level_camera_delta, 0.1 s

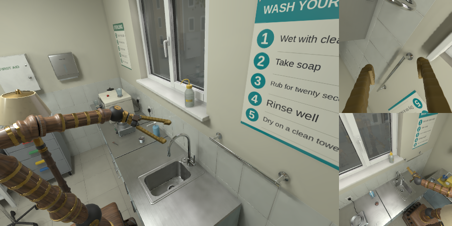R -70 587 855, 88 47 -1, 28 -51 82, 104. Camera 1083, -4 47 88, 100 8 0

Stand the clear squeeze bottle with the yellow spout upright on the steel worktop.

R505491519513513502500
